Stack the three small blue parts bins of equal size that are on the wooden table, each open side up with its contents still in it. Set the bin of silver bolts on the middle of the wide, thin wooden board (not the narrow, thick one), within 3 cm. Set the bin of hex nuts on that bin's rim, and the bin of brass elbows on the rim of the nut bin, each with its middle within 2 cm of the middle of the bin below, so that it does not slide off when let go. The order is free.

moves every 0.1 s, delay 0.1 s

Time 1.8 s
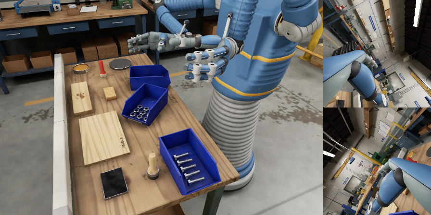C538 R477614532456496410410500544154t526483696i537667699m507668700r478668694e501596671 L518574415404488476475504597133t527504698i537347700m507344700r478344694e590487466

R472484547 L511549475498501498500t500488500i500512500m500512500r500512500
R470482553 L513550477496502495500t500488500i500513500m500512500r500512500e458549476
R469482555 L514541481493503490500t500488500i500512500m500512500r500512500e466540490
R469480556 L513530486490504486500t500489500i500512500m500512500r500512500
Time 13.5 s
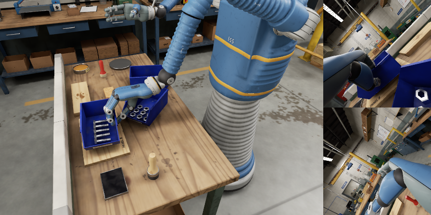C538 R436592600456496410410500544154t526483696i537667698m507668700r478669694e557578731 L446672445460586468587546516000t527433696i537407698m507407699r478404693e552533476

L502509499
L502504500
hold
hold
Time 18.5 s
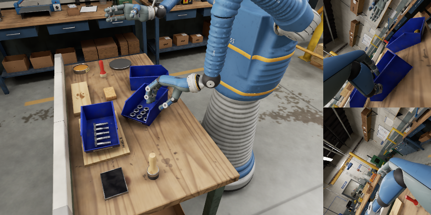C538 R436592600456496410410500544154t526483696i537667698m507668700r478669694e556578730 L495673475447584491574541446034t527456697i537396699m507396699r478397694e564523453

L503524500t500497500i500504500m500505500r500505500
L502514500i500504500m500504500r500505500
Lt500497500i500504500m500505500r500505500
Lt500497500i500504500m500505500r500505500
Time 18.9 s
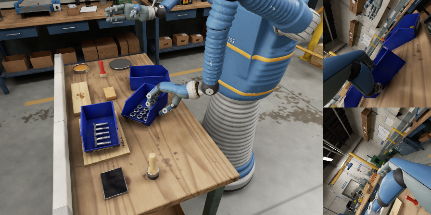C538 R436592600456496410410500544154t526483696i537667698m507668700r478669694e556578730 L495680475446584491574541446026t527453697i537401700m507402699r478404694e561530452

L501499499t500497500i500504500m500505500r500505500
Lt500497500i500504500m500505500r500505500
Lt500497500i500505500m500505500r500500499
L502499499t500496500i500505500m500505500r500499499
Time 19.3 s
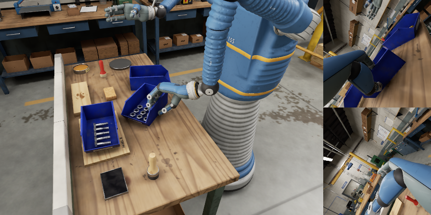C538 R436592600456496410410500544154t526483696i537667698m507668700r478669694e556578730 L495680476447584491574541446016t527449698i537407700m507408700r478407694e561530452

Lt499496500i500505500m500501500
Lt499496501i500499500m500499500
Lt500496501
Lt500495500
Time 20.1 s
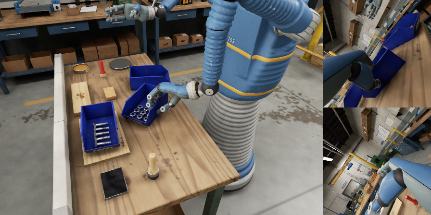C538 R436592600456496410410500544154t526483696i537667698m507668700r478669694e556578730 L495680475447584490574541446005t526439699i537407700m507408700r478406693e561530452

L501497500t501489496i500507498m500504498r500501500
L501488500t502479492i499513496m500507497r500503499
L501477500t503471488i499516494m501509496r500504499
L501462500
L502451500m501509496r501505498
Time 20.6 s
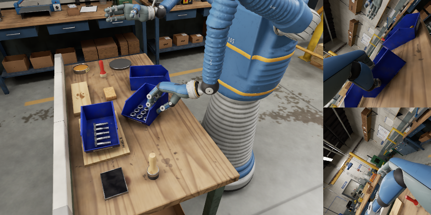C538 R435592600456496410410500544154t526483696i537667698m507668700r478669694e556578730 L495677475448585490574539446001t527437698i537411699m507410700r478405694e563524453

L502442500i500512496r501506498
L502442500
L501450500
L501462499
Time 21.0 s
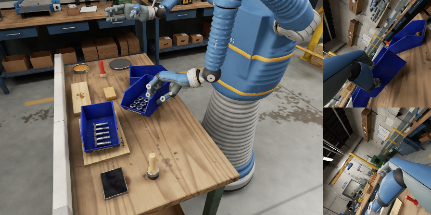C538 R436592600456496410410500544154t526483696i537667698m507668700r478669694e556578730 L495659475448585490574539446000t527437697i537411699m507410699r478406694e573507457

L501477499
L501487499
hold
hold
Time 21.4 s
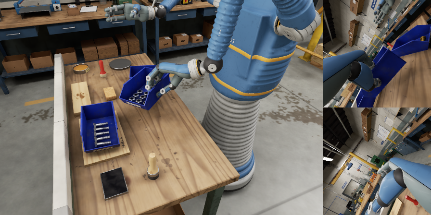C538 R436592600456496410410500544154t526483696i537667698m507668700r478669694e556578730 L495652475448585490574539446000t527437697i537411699m507410699r478406694e577503458

L502496500501500503500
L502496500501500504500
hold
hold
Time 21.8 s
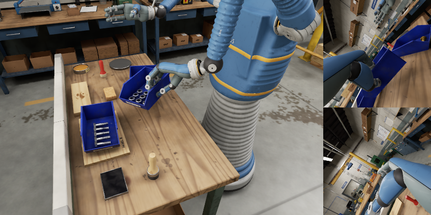C538 R436592600456496410410500544154t526483696i537667698m507668700r478669694e556578730 L495652476447584490574540446000t527437697i537411699m507410699r478406694e577503457

hold
L499488498502497502500
L496479495502495502500
L486469489501491502500
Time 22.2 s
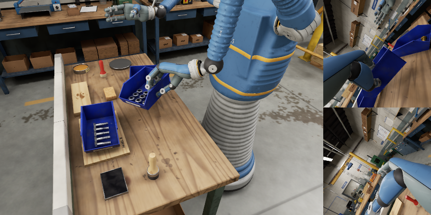C538 R436592600456496410410500544154t526483696i537667698m507668700r478669694e556578730 L494651475447584490575540447000t527437698i537411699m507410699r478406694e578502458

L476466481501488502500
L465469473500486502500r500506497
L458473468501485503500
L455479465500484503500
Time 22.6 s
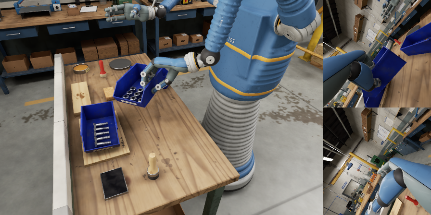C538 R436592600456496410410500544154t526483696i537667698m507668700r478669694e556578730 L486642468450585483582540458000t527437697i537411699m507410699r478407693e581496464

L454483464500484503500
L453486463500484503500
L453489463500484503500
L454494462499484504500
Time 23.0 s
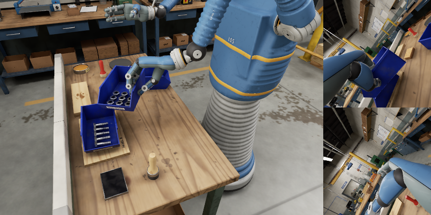C538 R436592600456496410410500544154t526483696i537667698m507668700r478669694e556578730 L469638456455585474588539474000t527437697i537411699m507411699r478407693e578497470

L455499462499484504500
L459505464498485504500
L464511467498486504500
L476515476498490504500
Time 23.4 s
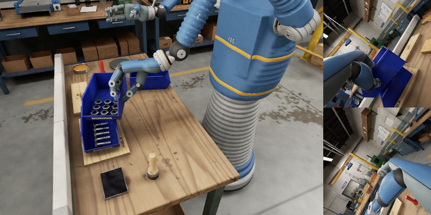C538 R436592600456496410410500544154t526483696i537667698m507668700r478669694e556578730 L454639443461586467592538491000t527437697i537411699m507411699r478407693e569505476

L487515485498493504500
L496509493
hold
hold
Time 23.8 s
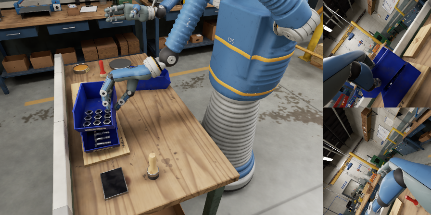C538 R436592600456496410410500544154t526483696i537667698m507668700r478669694e557578731 L448645437463585463592539498000t527437697i537411699m507411699r478407693e564511480

hold
hold
L502498499499500503500
hold
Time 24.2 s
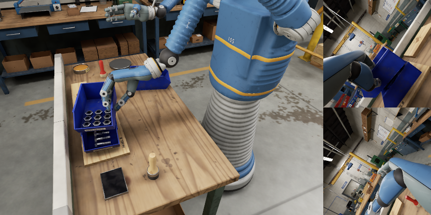C538 R436592600456496410410500544154t526483696i537667698m507668700r478669694e556578731 L448645437462585462592540498000t527437697i537411699m507411699r478407693e564511480

L502500500499501503500
L501504500499502504500
L501508500499503504500
L501510499
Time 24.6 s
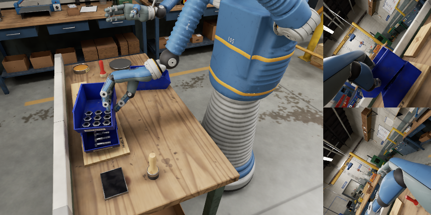C538 R436592600456496410410500544154t526483696i537667698m507668700r478669694e556578731 L448646437461584462591541496000t527437697i537411699m507411699r478407693e563513478

L501508499499502503500
L502505499
L502502500
hold
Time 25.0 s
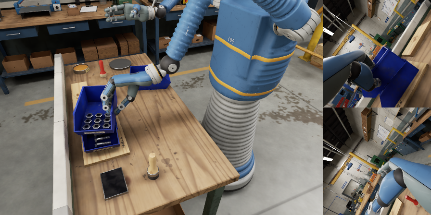C538 R436592600456496410410500544154t526483696i537667698m507668700r478669694e557578731 L448650437459583462591542494000t527437697i537411699m507411699r478407693e561515477

hold
hold
hold
L502500499500500500500t501486495i500506498m500504498r500502499
L502499499t500501500i500501500m500501500r500501500
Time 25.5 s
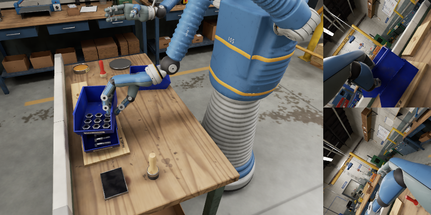C538 R436592600456496410410500544154t526483696i537667698m507668700r478669694e556578730 L448650437459583463591542494000t527437697i537411699m507410699r478407693e561516477

Lt500501500i500499500m500499500r500499500
Lt500502500i500497500m500497500r500497500
Lt500503500i500496500m500496500r500496500
Lt500509500i500492500m500492500r500494500
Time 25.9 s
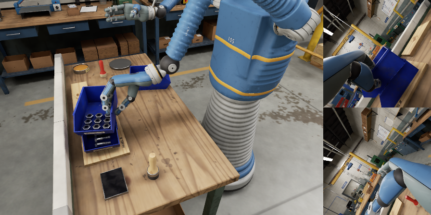C538 R436592600456496410410500544154t526483696i537667698m507668700r478669694e556578730 L448650437460583463591541494007t527440698i537408699m507407700r478404693e561516476

Lt500510500i500492500r500494500
Lt500507500i500496500m500496500r500497500
L501497499t500504501i500498501m500498500
L501489499t500510501i500491501m500490500r500492500
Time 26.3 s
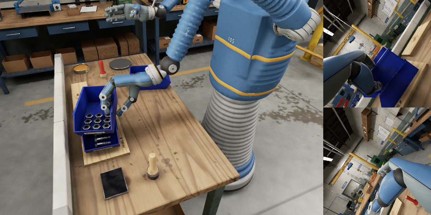C538 R436592600456496410410500544154t526483696i537667698m507668700r478669694e556578730 L448650437459583462591542494023t527450698i537401699m507401700r478399693e561516477

L501477499t500511500i500489500m500489500r500490500
L502459500
L504447503500502500500
L510451516499508500500
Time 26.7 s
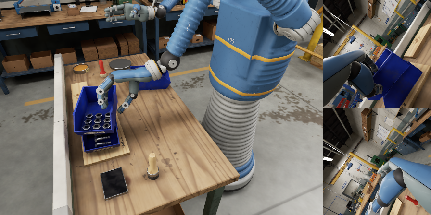C538 R436592600456496410410500544154t526483696i537667698m507668700r478669694e556578730 L448640437459583462590542493044t526460698i537390700m507390700r478389693e566508478

L517464532499515500500
L522482547498521500500
L524492553498523500500
L524498556498524500500
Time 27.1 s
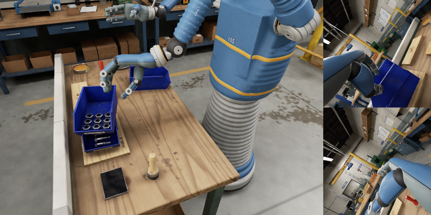C538 R436592600456496410410500544154t526483696i537667698m507668700r478669694e556578730 L454630451451582469587542474045t526460698i537390700m507390700r478389693e575499472

L524500556499524499500
L524502557499525499500
L525503557500525499500
L525505556500525499500
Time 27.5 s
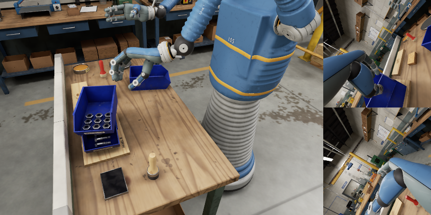C538 R436592600456496410410500544154t526483696i537667698m507668700r478669694e556578730 L461631471445581480577540450045t526460698i537390700m507390700r478389693e580497465

L525506556500524499500
L524508556499524499500
L524509556499524499500
L524509556499525500500
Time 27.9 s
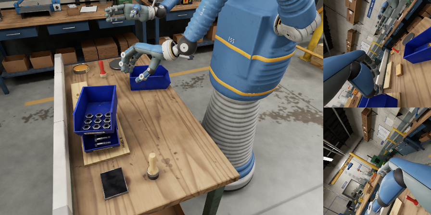C538 R436592600456496410410500544154t526483696i537667698m507668700r478669694e556578730 L468633490441581494560538430045t526460698i537390700m507390700r478389693e581498459

L524510555499525500500
L524512555500525499500
L524514555499524499500
L523515555499524499500
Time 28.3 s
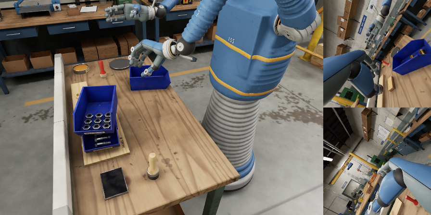C538 R436592600456496410410500544154t526483696i537667698m507668700r478669694e556578730 L476637510442581509538536415045t526460698i537390700m507390700r478389693e579501456

L522516555499524500500
L522518554499524499500
L522520553499524499500
L520525549499524499500
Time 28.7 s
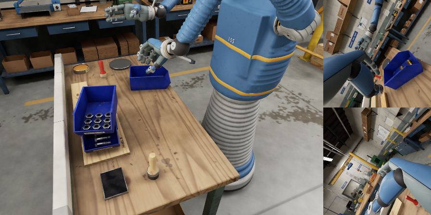C538 R436592600456496410410500544154t526483696i537667698m507668700r478669694e556578730 L483643529447582522512533406045t526460698i537390700m507390700r478389693e573506460

L518529544499522500500
L514529532500516500500
L510526520500509500500
L506517509
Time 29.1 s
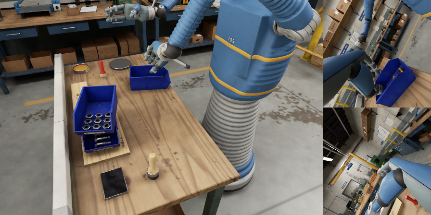C538 R436592600456496410410500544154t526483696i537667698m507668700r478669694e556578730 L488653542453582531493532405045t526460698i537390700m507390700r478389693e565514466

hold
L502501500501500500500
hold
hold
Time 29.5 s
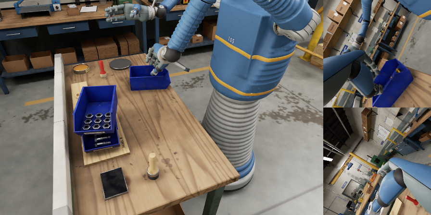C538 R436592600456496410410500544154t526483696i537667698m507668700r478669694e556578730 L489655543453582532492532406045t526460698i537390700m507390700r478389693e563516466

L501510499
L501521499t500495500i500503500m500505500r500503500
L502536499i500504500r500504500
L502543499t500495500i500504500m500505500r500504500
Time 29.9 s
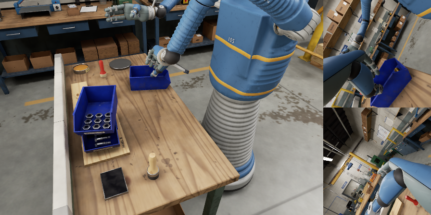C538 R436592600456496410410500544154t526483696i537667698m507668700r478669694e556577730 L488661543453582532492532406038t527457698i537392700m507394700r478391693e560521466

L502544499t500496500i500504500m500505500r500504500
L502539499t500496500i500504500m500505500r500504500
L502531499t500496500i500504500m500505500r500504500
L502524499t500496500i500504500m500505500r500504500
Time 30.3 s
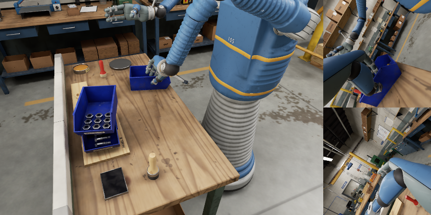C538 R436592600456496410410500544154t526483696i537667698m507668700r478669694e556578730 L488676543453582533492533406028t527452698i537397700m507400700r478396693e555533465

L502514500t500496500i500504500m500505500r500504500
Lt500496500i500504500m500506500r500504500
Lt499496500i500505500m500506500r500504500
Lt499496500i500505500m500506500r500504500
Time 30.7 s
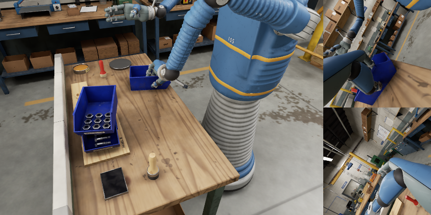C538 R436592600456496410410500544154t526483696i537667698m507668700r478669694e556578730 L488680543453582533492533406017t527447698i537402700m507407700r478402693e553537465

L502499499t500496500i500505500m500506500r500504500
Lt500496500i500505500m500506500r500504500
Lt500501500i500505500m500506500r500504500
Lt500501500i500505500r500504500
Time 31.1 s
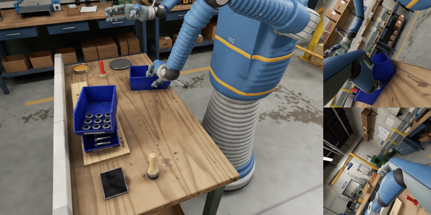C538 R436592600456496410410500544154t526483696i537667698m507668700r478669694e556578730 L488680543453582532492532406006t526444698i537409700m507414700r478407693e553537465

Li500505500m500501499r500504500
Li500505500r500504500
Lt501494499i499502499m500503499r500509500
Lt502483495i499507497m500507498r500509500
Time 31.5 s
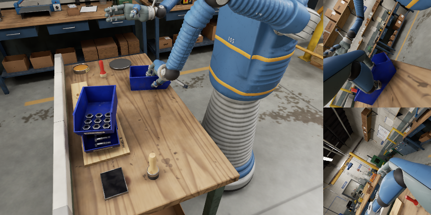C538 R436592600456496410410500544154t526483696i537667698m507668700r478669694e556578730 L488680543453582532492532406004t526444698i537414700m507415700r478413694e553537465

Lt503473491i499512495m500510496r501504499
Lt503471489i500513494r501506497
Lt503471489i500513494m501510495r501506497
L502496500i499513495r501505498
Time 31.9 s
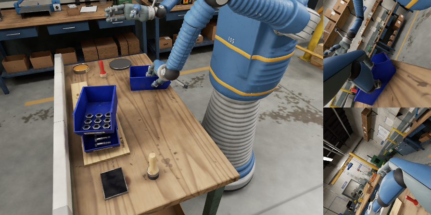C538 R436592600456496410410500544154t526483696i537667698m507668700r478669694e556578730 L488680543453582532491532406000t527441697i537416698m507417700r477415694e553537465

L502489500t503472490r501505498
L501480500m501511495
L501469499
L501461499
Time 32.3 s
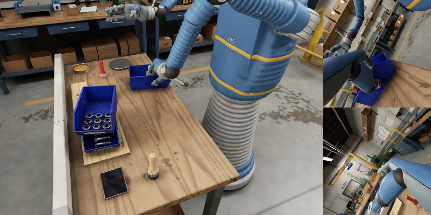C538 R436592600456496410410500544154t526483696i537667698m507668700r478669694e556578730 L488675543453582532492532405000t527441697i536416699m507417700r478416694e555532465

L503455499
L502451500e515469503
L502451500
L501454500
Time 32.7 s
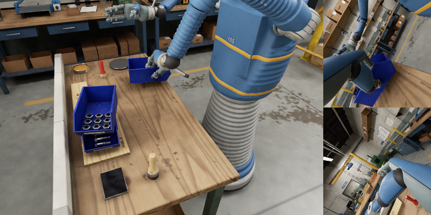C538 R436592600456496410410500544154t526483696i537667698m507668700r478669694e556578730 L489660543453583531492531405000t527441697i536416699m507417700r478416694e561520467

L501461499
L501470499
L501482499
L502491500
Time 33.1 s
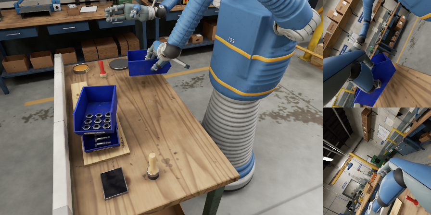C538 R436592600456496410410500544154t526483696i537667698m507668700r478669694e556577730 L488650543453583531492531405000t527441697i536416699m507417700r478416694e566512468

L502496500t502472490
hold
hold
L502488499502496501500
L501479497502492501500
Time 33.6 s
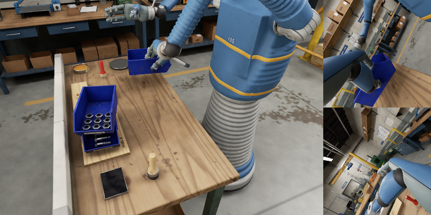C538 R436592600456496410410500544154t526483696i537667698m507668700r478669694e556578730 L488650543453583532492532405000t527441697i536416699m507417700r478416694e566511468

L499465493502486501500
L496458486501482500500
L493456479501479500500
L490458471501478500500
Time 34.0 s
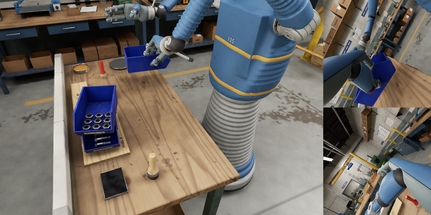C538 R436592600456496410410500544154t526483696i537667698m507668700r478669694e556578730 L487639540448582524508532406000t527441697i536416699m507417700r478416694e575501466

L487463465501478500500
L484468461501477501500
L482472459500477501500t501472490
L482475458500477501500
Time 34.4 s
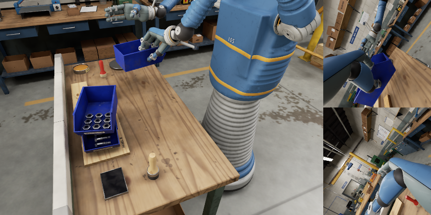C538 R436592600456496410410500544154t526483696i537667698m507668700r478669694e556577730 L481628527445583509534532411000t527441697i536416699m507417700r478416694e585491469

L481478457500477501500
L481480455500477501500
L480483455500476501500
L479484454499476501500
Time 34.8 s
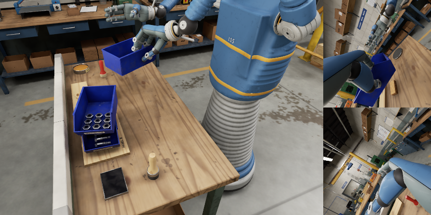C538 R436592600456496410410500544154t526483696i537667698m507668700r478669694e556578730 L474621512445583494556532424000t527441697i536416699m507417700r478416694e589485477

L479486454499476501500
L478487453499476502500
L478488453499476502500e490505544
L477490453498476502500e488508536
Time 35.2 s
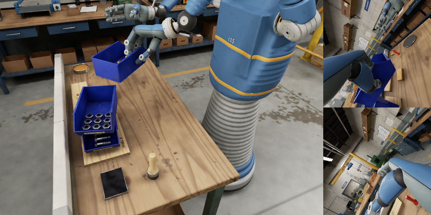C538 R436592600456496410410500544154t526483696i537667698m507668700r478669694e556577730 L467618495450584479576531443000t527441697i536416699m507417700r478416694e590484490

L477492452498476501500e485511530
L477493453498476501500e482514529
L478495452498476502500e479518532
L477496453498477502500e476522536
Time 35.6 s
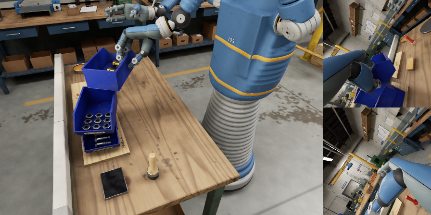C538 R436592600456496410410500544154t526483696i537667698m507668700r478669694e556577730 L459616478459585466589530466000t527441697i536416699m507417700r478416694e586486497

L477498453498477502500e472528540
L477498454498477502500t500472490i500513495r501504498e470532543
L479499459498479502500e471532534
L483500465497482503500e473530521
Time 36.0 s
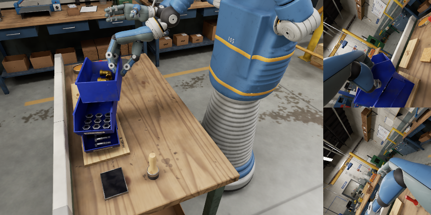C538 R436592600456496410410500544154t526483696i537667698m507668700r478669694e556577730 L451617462471585456596528492000t527441698i537416699m507417700r478416693e579494508

L486502471497486503500e475527507
L489506475497491503500e478522493
L492508480497495502500e480518483
L495506486e485514483
